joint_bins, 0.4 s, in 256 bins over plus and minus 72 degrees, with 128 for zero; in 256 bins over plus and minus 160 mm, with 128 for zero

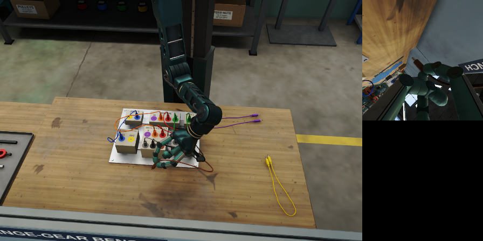R joints -49 10 94 -33 -108 61, 467 152 1014, 80 -48 -35, 44 7 90, 16, tips 0 30 105, 8 5 149, -9 5 149. Torso joints 825. Base. Camera 901 438 1866, -58 -27 -77, -42 91 0

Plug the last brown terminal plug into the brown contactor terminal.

127 114 159 150 127 181 2 128 128 128 128 128 128 128 128 128 128 128 128 128
